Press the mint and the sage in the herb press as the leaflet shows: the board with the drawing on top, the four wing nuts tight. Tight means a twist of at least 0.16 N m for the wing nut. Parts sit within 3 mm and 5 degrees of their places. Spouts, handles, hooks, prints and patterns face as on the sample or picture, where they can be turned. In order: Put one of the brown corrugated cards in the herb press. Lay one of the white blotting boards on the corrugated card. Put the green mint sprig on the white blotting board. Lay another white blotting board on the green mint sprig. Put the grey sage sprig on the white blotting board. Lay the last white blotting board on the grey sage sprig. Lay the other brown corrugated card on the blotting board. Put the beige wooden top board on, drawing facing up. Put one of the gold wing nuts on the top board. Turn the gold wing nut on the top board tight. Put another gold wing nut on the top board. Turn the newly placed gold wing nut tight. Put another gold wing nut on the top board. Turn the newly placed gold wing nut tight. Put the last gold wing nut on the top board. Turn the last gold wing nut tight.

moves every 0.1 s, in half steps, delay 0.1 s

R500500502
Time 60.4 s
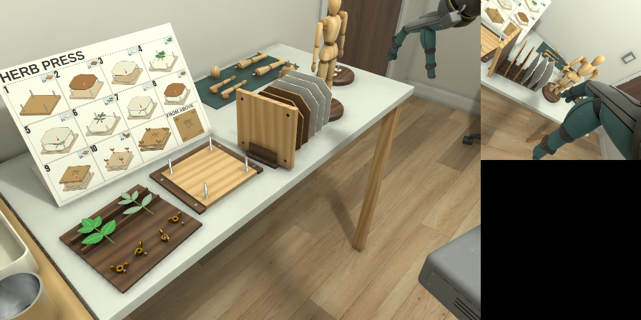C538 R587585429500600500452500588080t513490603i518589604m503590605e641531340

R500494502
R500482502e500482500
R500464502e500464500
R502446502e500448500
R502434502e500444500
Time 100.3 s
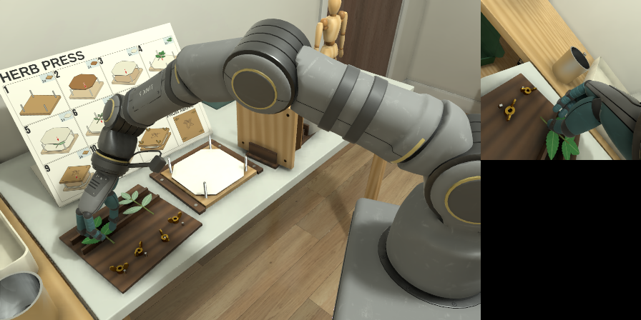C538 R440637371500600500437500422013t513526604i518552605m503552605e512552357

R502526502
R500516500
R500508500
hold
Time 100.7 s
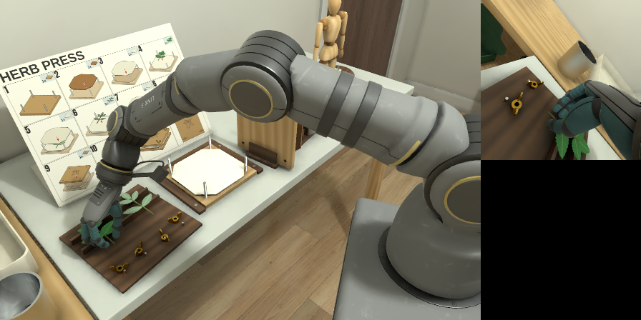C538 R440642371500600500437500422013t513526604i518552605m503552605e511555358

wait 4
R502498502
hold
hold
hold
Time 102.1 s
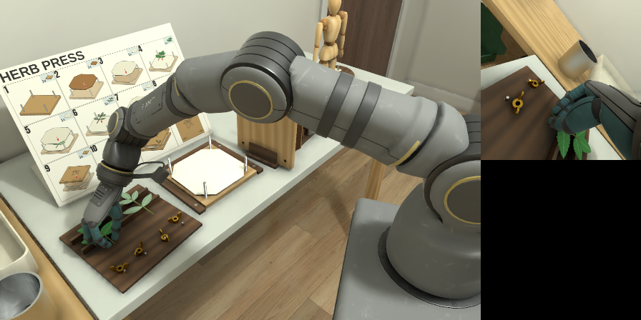C538 R440643371500600500437500422005t513531605i518548605m503548605e511556358

Rt500505500i500496500m500495500
Rt500502499i500499500m500499499
Rt500506497i499497498m500498498
Rt500508497i499496498m500498498
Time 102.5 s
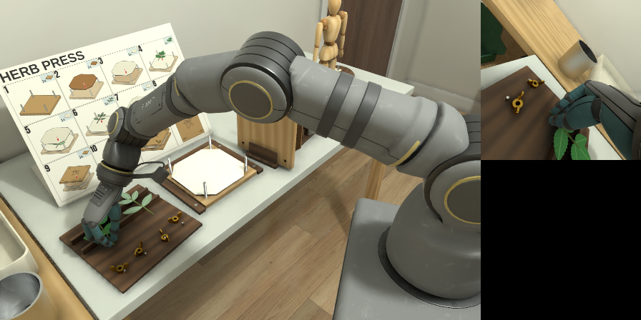C538 R440643371500600500437500422000t513533605i518546606m503544606e511556358

Rm500497499
hold
hold
hold
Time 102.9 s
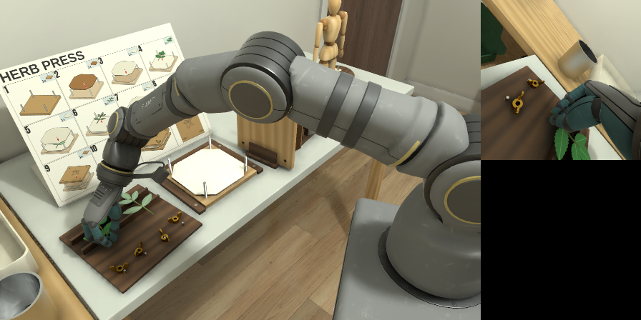C538 R440643371500600500437500422000t513534604i517546605m503544606e511556358

R502494500
R502486500
R508470505
R517458515
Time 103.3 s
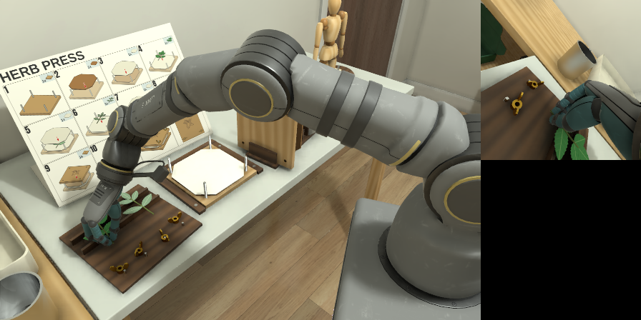C538 R441642371500600500437500422000t513534604i517546605m503544606e511555358

R539454537498502500500
R565458562498504500500
R593462586498506498500
R614466604498506498500
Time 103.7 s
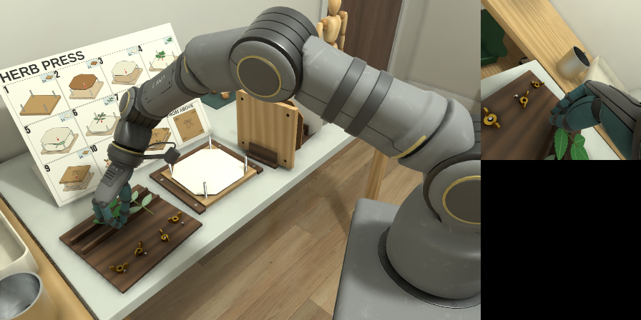C538 R447635377500600499436500423000t513534604i517546605m503544606e514549359

R625468613496506498500e550458548
R627470617496506496500e552468552
R629472617496506496500
R627478615497506494500
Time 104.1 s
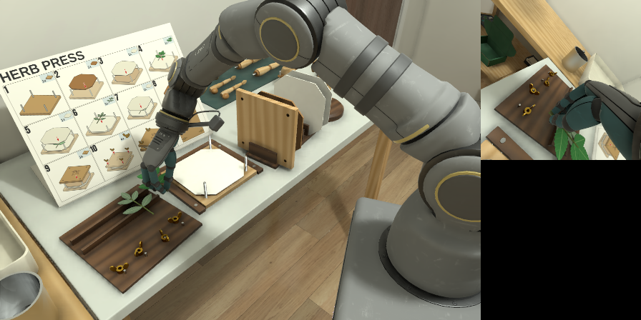C538 R467629396501600498433499426000t513534604i517546605m503544606e522542366

R616484606495506494500
R599492593495506494500
R575496568
R552498547496502496500
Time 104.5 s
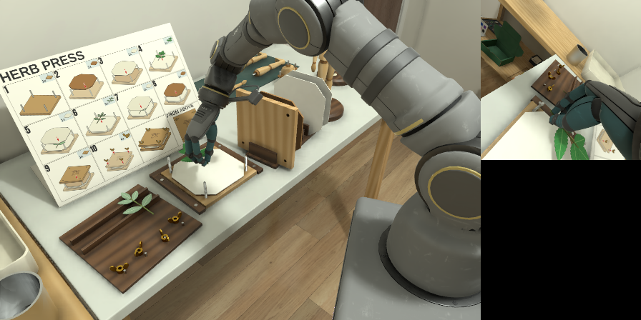C538 R485627412504600495431499428000t513534604i517546605m503544606e529541374

R528498524
hold
R504500504
hold
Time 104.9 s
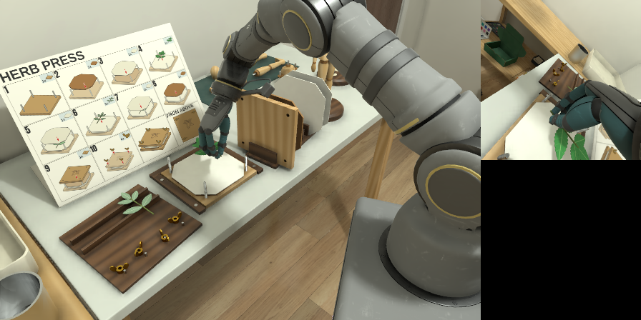C538 R490627417505600494430499428000t513534604i517546605m503544606e531543377

hold
hold
R500506500500498500500
R498514500500496500500t499506498m501496498
R498528502500490500500
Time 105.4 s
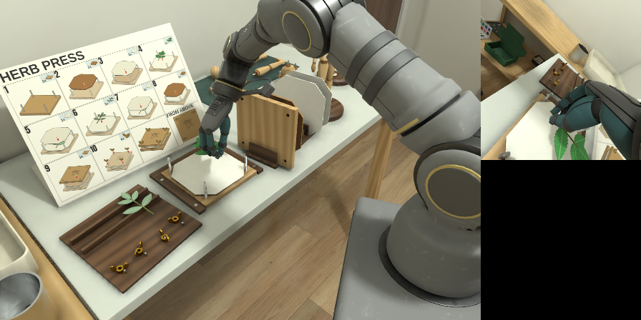C538 R490627417505600494431499428000t513534604i517546605m503544606e531543378

R498540502500484500500
R500552502500480500500
R500556502500478502500
R500552502500482502500
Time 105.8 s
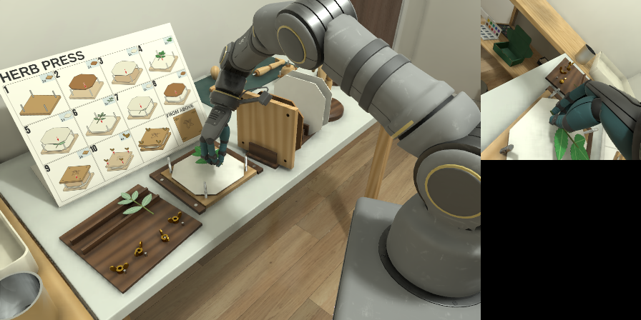C538 R490634417506600494437499422000t513534605i517546605m504544606e529548380

R498544502500488502500
R498530502500494500500
R498520502
R500510500
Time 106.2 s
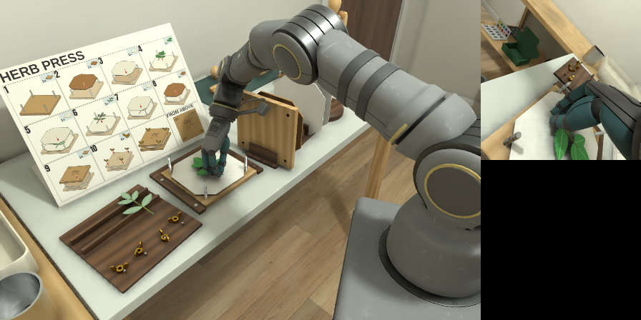C538 R490641417506600494443499418000t513534605i517546605m504544606e528555382

hold
hold
hold
R500500498
R498502498
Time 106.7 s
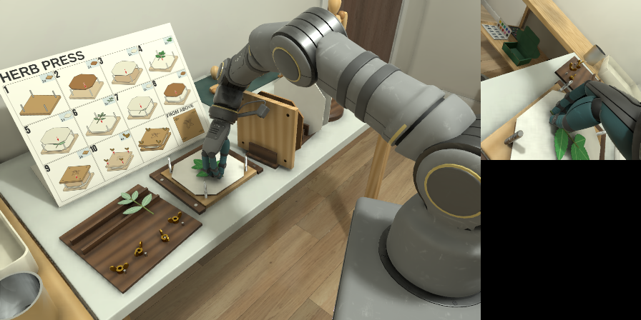C538 R490642417506600494443499418000t513534605i517546605m504544606e528556382

hold
hold
R500500498
hold
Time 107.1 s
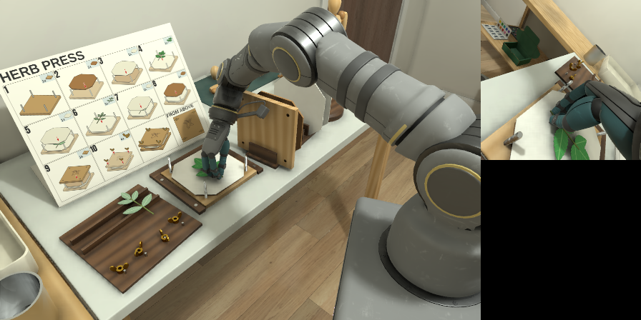C538 R490642417506600495443499418000t513533605i517546605m504543605e528556382

hold
R500500500
Rt500504499i500498500m500499500
Rt500499500i500499500m500499500
Ri500501500m500501500
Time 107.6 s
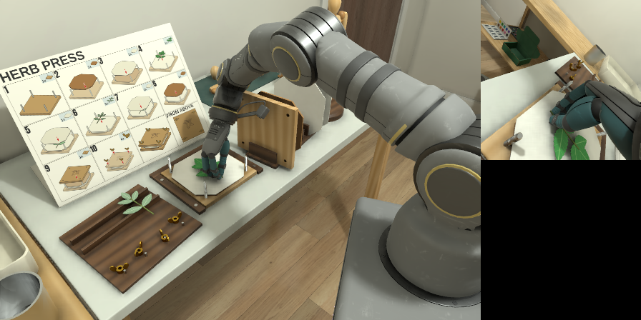C538 R490642417506600495443499418000t513533605i517546605m504543605e528556382

Rt500499500i500502500m500502500
Rt500499500i500503500m500503500
Rt500497500i500503500m500504500
Rt500493499i500506500m500510500
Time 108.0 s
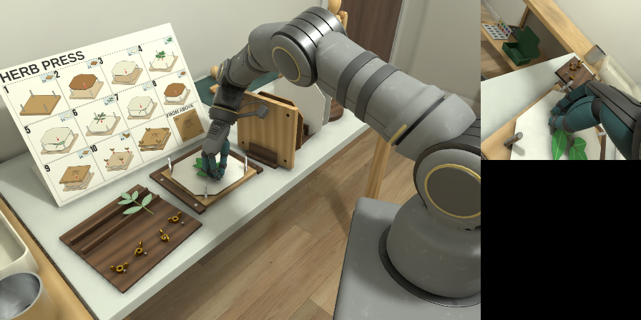C538 R490642417506600495443499418002t513531605i517548605m504544605e528556382

Rt500494500i500504500m500510500
Rm500506500
Rt500499500
hold
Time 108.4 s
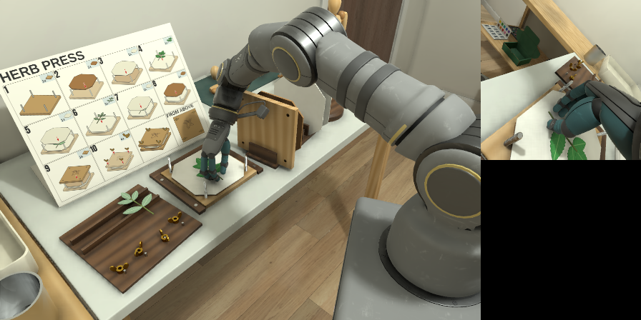C538 R490642417506600495443499418015t513525605i517553605m504554605e528556382

hold
Rm500499500
hold
R500492500
R500480500
R500464500
R500446500
R502434498
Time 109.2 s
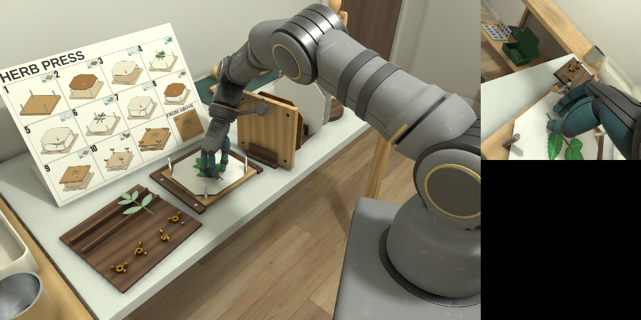C538 R490640417506600495443499418014t513526604i517553605m504553605e528555381

R500426500
R500434500
R500448500
R500468500
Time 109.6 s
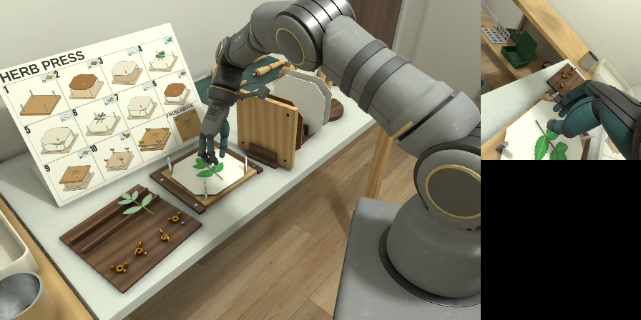C538 R490629417506600495443499418014t513526604i517553605m504553605e529548379

hold
R500494500498500500500
hold
hold
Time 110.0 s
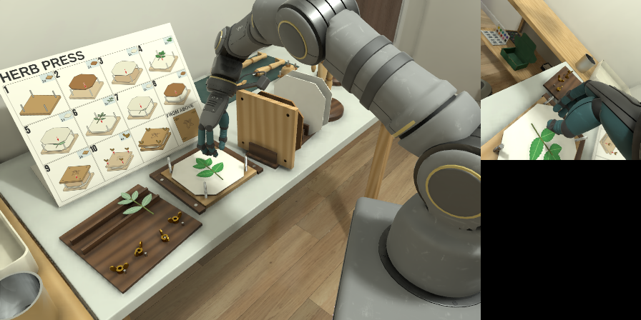C538 R490625417506600494443499418014t513526604i517553605m504553605e529546378

hold
Rt499499500i500502500
Rt499491502i499511502m500495497
Rt500479502i498524502m501485481
Rt500470500i496530499m501485468
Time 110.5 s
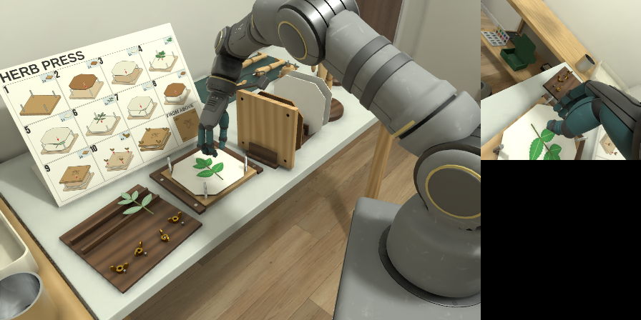C538 R490625417506600494443498418018t512523605i517556606m504552604e529547379

Rt500472497i496525496m502492466
Rm501497479
Rt500492498i499505498
Rm500500495
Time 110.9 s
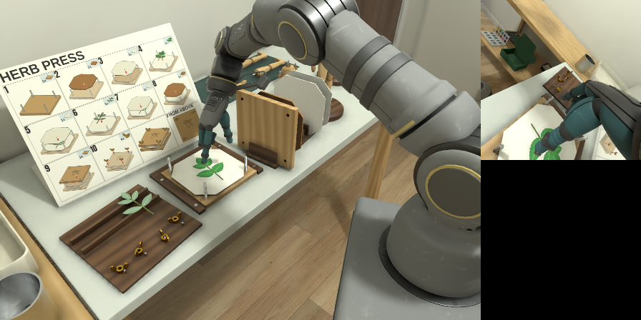C538 R490625417506600494443498418057t512492604i513587605m505537567e529547379

hold
Rt500505501i500496501
R500500500t501509499i500491494
R500502500502502500500t500511495i500489491
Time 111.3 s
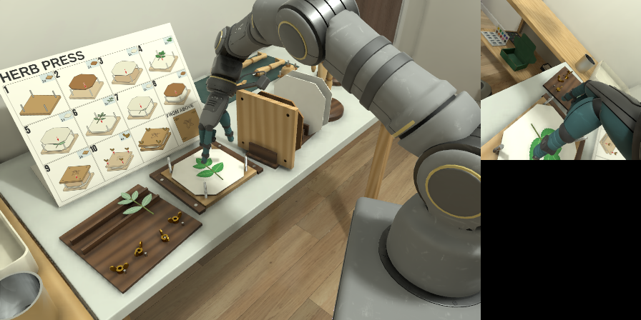C538 R490625417506600494443498418057t512491604i513584605m505537563e529547379

R500506500502504500500t500513488i500492488
R500508500502506500500t500511488i500492490
R500512500502506500500t501511491i501490494
R500514500504506500500t501511496i501490497
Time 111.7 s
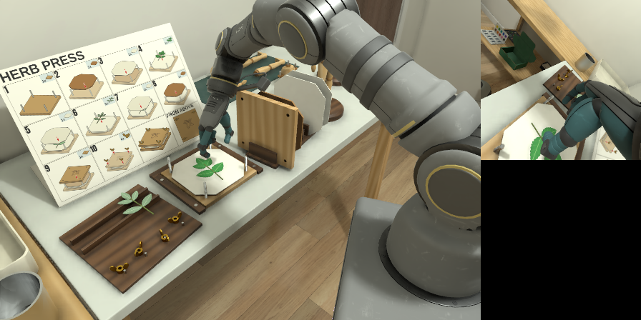C538 R490626417506600495441499419034t513507595i513570595m505537562e529546378

R500514500504508500500t501510498i501491499
R500514500504508500500t501511500i501489500
R500514502504508500500t501508500i501495500
R498514502504508500500i500495500
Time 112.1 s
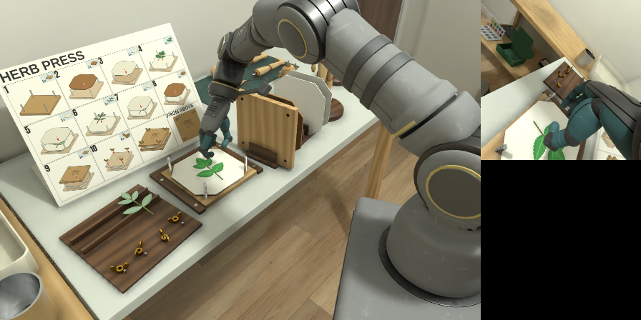C538 R490628417505600496438500422015t514519591i514558592m505537562e529546378

R498514500504508500500t500502500i500499500
R500514500502508500500t499495499i501495499m500500499
R500514500504508500500t499497500i500499500m500499500
R500514500504508500500t500501500
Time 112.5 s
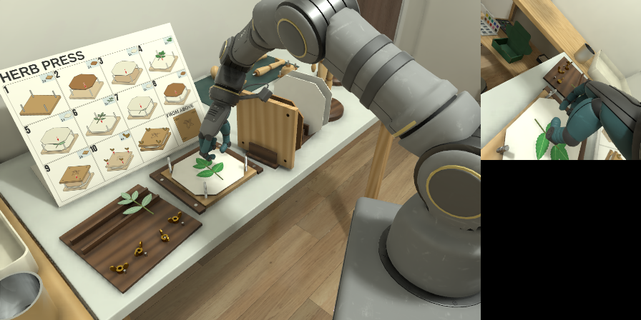C538 R490630417505600498434502424009t514524591i515554592m505537562e529545377

R500514500504508500500t500503499i500499499
R500514500504508500500t500501500i500501500e504498502
R500514502502508498500t500500499i500499500m500501500e504500502
R500514502502508498500t500502499i500497499m500501499
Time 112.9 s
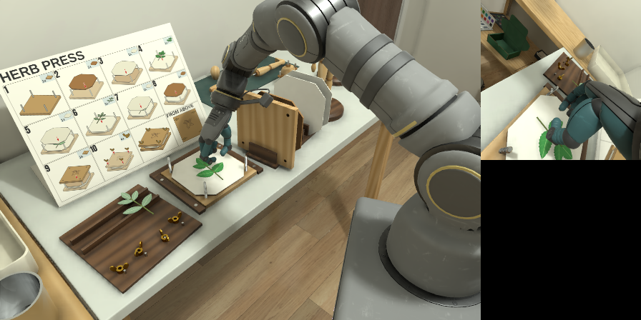C538 R490633417505600500431503428007t514524590i515552591m505536562e529545377

R500514502504508500500t500501500i500499500m500501500
R500516500504508500500t500503499i500498499m500500499
R498514500504508500500t501501501i500502501m500500501
R498514500504508500500
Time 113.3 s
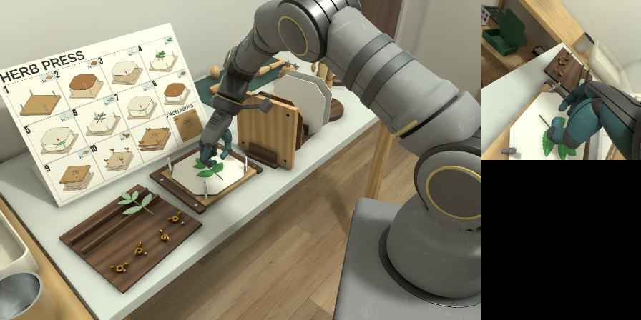C538 R490635418505600501428505431006t514525590i515551591m505537562e529545377

R498514500504508500500t500500501
R500514500504506500500
R500514500504506500500
R500512500502506500500
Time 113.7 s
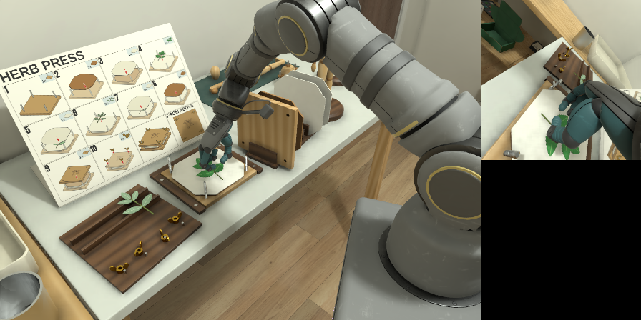C538 R490638418505600503425506434006t515526591i515553592m505537563e529545377

R500508500502506500500
R500504500
hold
hold
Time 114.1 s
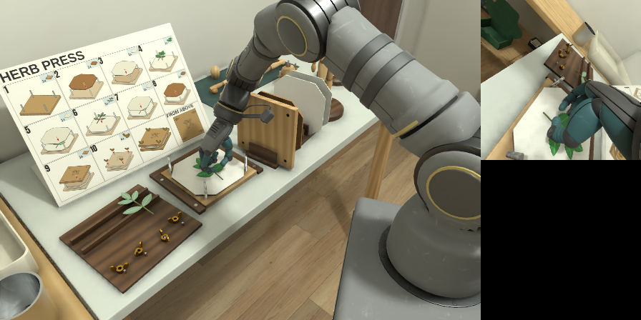C538 R490639418505600504423507437006t515526591i515553592m505537563e529544376

R500502502
R500506502
R498514502
R498520500
R500524500
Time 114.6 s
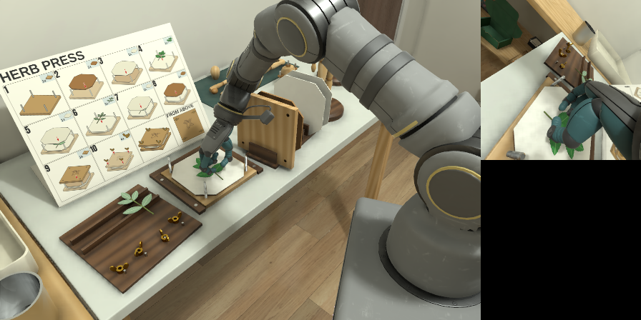C538 R489640418505600505423507437006t515526591i515553592m505537563e529545377

R500524500
R500520500
R500516500
R500510500
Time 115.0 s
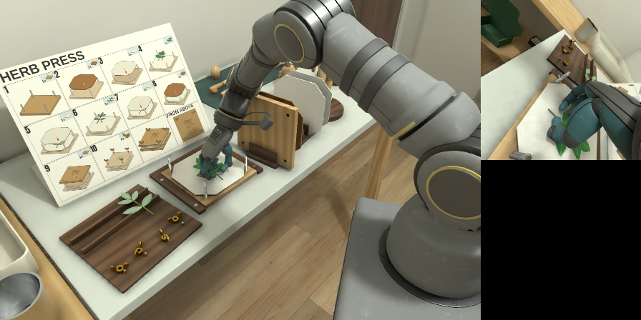C538 R489644418505600505423507437006t515526591i515553592m505537563e528548378

hold
hold
hold
Rt500505500i500495500
hold
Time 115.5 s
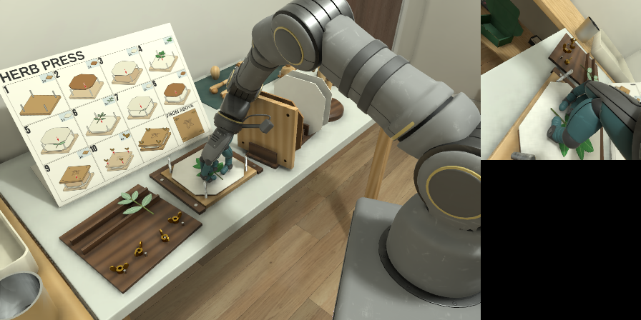C538 R489646418505600505423507437006t514526591i515552592m505537563e528548378

Ri500495500
Rt500503500i501495500
Ri501495500
Rt500503500i501495500
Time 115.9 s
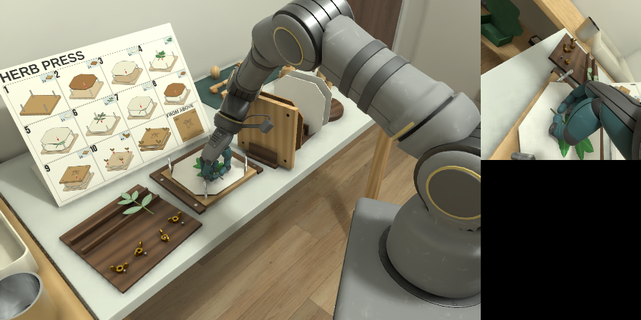C538 R489646418505600505423507437000t515531591i516546592m505537563e528548378

Rt500504500
Rt500502500i500499500
Rt500502498i500498498m500500499
Rt501503497i501496497m500500497
hold
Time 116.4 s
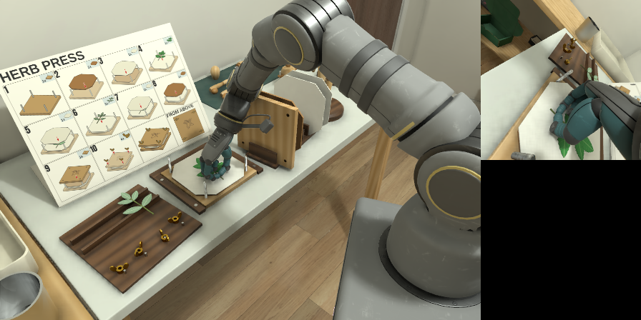C538 R489646418505600505423507437000t514532591i516544592m505537562e528548378

Rt501504498i501495498m500500497
Rm500500497
hold
Rm500500497
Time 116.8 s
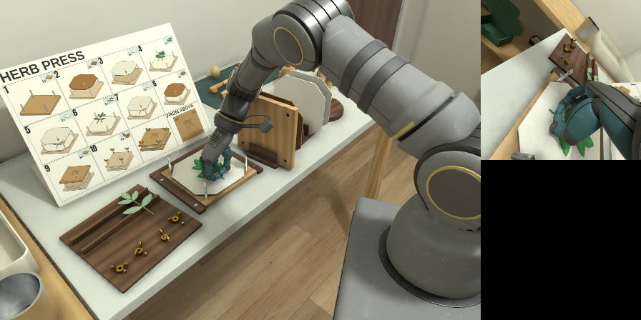C538 R489646418505600505423507437000t515532591i517543592m505537558e528548378

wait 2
R498500500m500500498
R498498500
hold
R498498500
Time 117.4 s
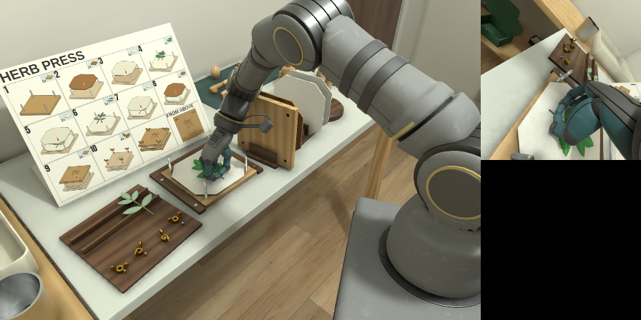C538 R489645418505600505423507437000t515532591i517543592m505537554e528548378

hold
hold
hold
Rt500503498i500497498
Rt500501499i500499499
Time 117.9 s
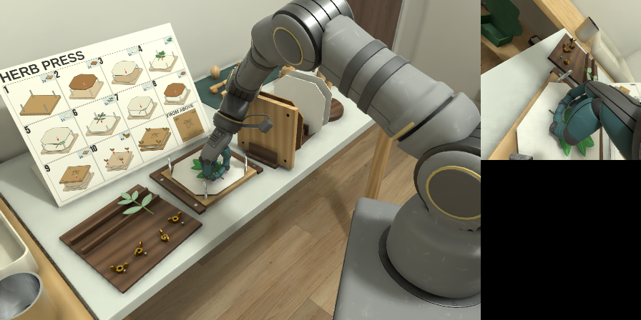C538 R489645418505600505423507437000t515532591i517543592m505537554e528548378

Rt500499500i500501500
Rt500498500
Rt500497500i500503500
Rt500493500i499509500m500500504
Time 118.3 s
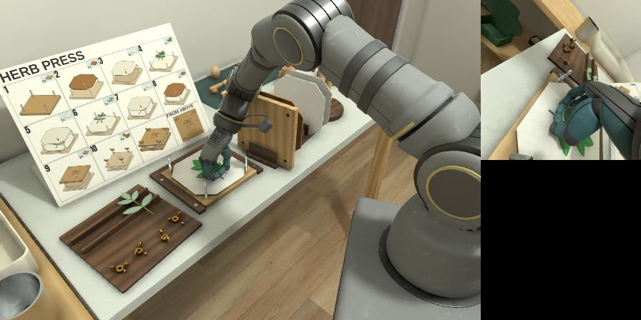C538 R489645418505600505423507437000t515531591i517543592m505537554e528548378

Rt500495500i498509500m500500505
Rt500497500m500499506
Rm500500504
Rm500500503
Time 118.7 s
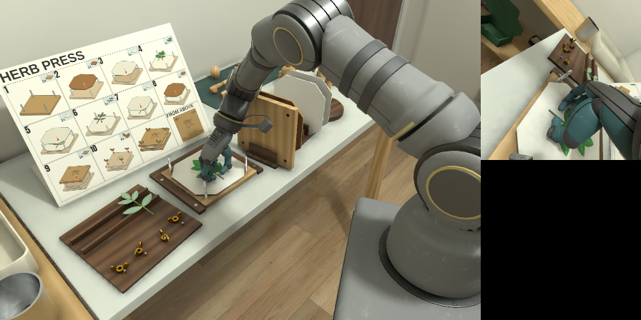C538 R489645418505600505423507437006t515526591i515552592m505536559e528548378

hold
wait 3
R500498500
R500490500
R500478500
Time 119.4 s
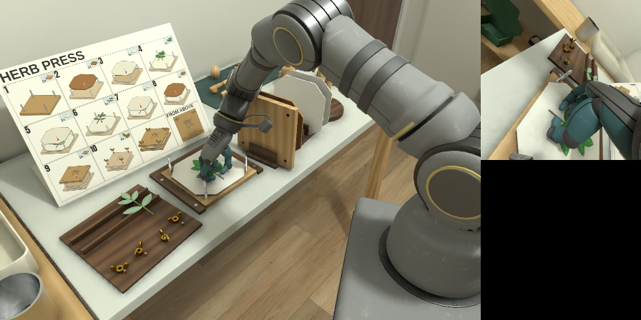C538 R489645418505600505423507437006t515526591i515553592m505536562e528548378

R500466500
R500456498
R500442498
R500428498
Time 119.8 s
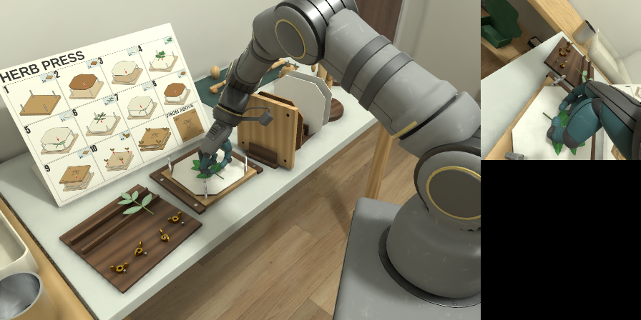C538 R489640418505600505423507437006t515526591i515553592m505536562e528545377

R500426500
R500432500
R500448500
R500464500
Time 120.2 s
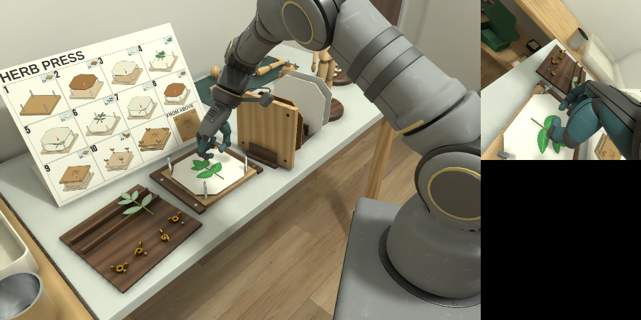C538 R489629418505600505423507437006t515526591i515553592m505536562e530539373

R500480500
hold
hold
hold
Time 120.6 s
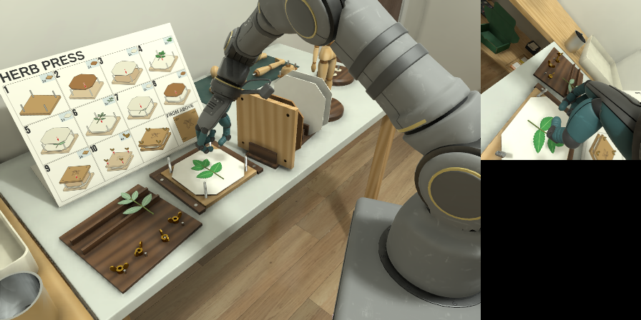C538 R489625418505600505423507437006t515526591i515553592m505536562e531537372

hold
Rt500498503i499504504m500500504
Rt500488511i499515512m499504520
Rt500478514i501528513m498524537
Rt499470509i502528507m498544537
Rt499475502i504520500m499544522
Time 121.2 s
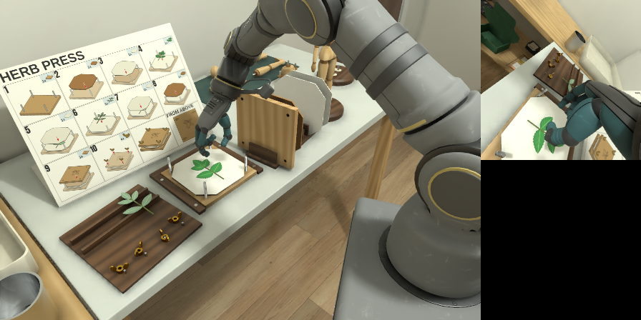C538 R489625418505600505423507437027t515515601i514569604m504540583e531537372

Rt498485499m500531507
Rm500516500
hold
hold
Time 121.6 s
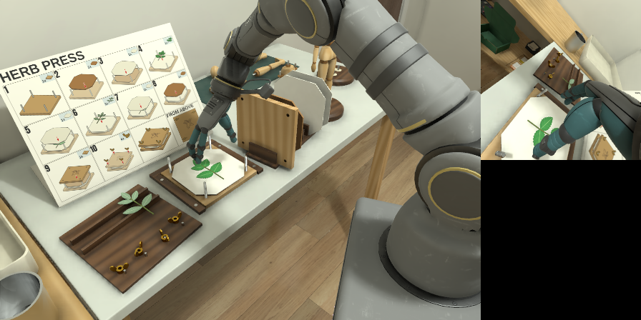C538 R489625418505600505423507437080t513490603i518589604m503586606e531537372

R500486500t500506501i500497501m500497500
R500470500t500512501i500492501m500491500
R500438500t500515501i500489501m500488500
R500408500t500512500i500488500m500488500
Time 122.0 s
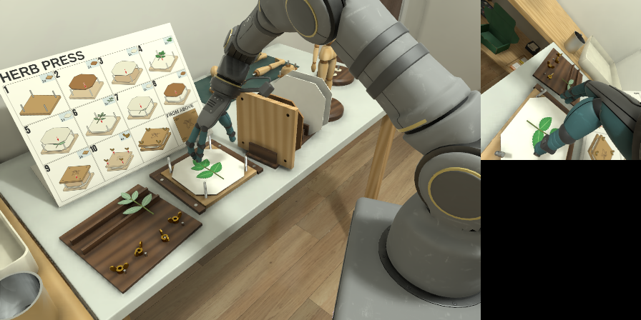C538 R489623418505600505423507437077t513496604i518585605m503585605e531536372

R500376502t500511500i500490500m500488500
R500358502t500512500i500489500m500488500
R500370500t500513500i500489500m500488500
R502396500t500512500i500489500m500488500
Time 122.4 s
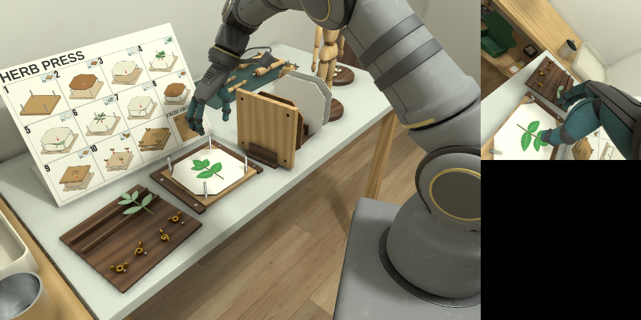C538 R489606418505600505423507437047t513511605i518571606m503570605e534530368

R502438500t500510500i500488500m500488500
Rt500502500i500495500m500497500
R500490500t500505499i500495499m500498500
Rt500501500i500496500m500497500
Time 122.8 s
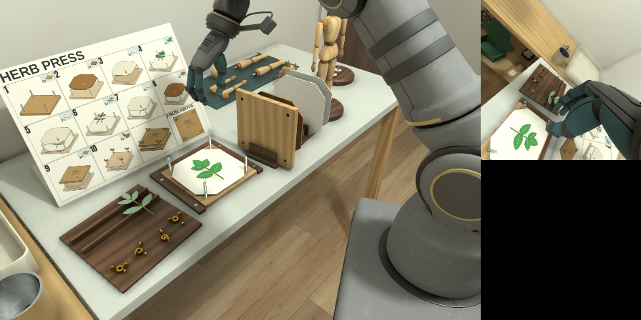C538 R489593418505600505423507437022t513522605i518558606m503557605e537527365

Rt500500499i500498500m500499500
Rt500504499i500496499m500498499
Rt500501500i500497500m500497500
Ri500498500m500499500
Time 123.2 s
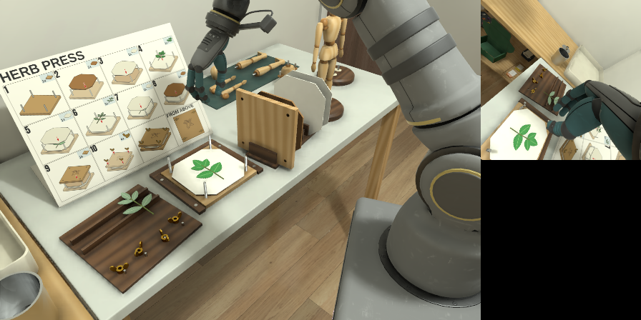C538 R489592418505600505423507437016t513525604i518553605m503555605e537527365

Rt500504499i500497499m500498499
R498500500t500501500i500499500m500498500
Rt500501500i500499500m500499500
Rt501504499i500497499m500499500
Rt500500501i500501500
